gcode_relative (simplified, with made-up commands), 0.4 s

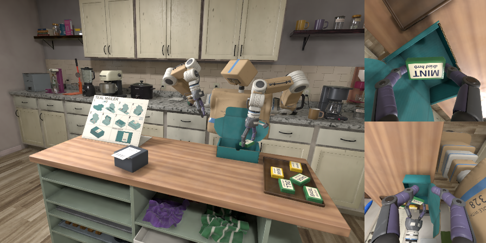R 334 -197 206, 0 34 -94, -100 0 0, 25, tips 0 -21 146, 0 21 146. L 377 69 86, -4 -7 -100, 87 -49 0, 73, tips 0 46 146, 0 -43 146. Base. Camera 1430 27 468, -92 -29 -27, -31 95 3

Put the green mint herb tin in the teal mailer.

T1 G91 G1 X0.0 Y0.0 Z0.0 A0.0 B0.0 C0.0 S25.8
T2 G91 G1 X-3.5 Y0.8 Z-54.2 A0.0 B0.0 C0.0 S57.8
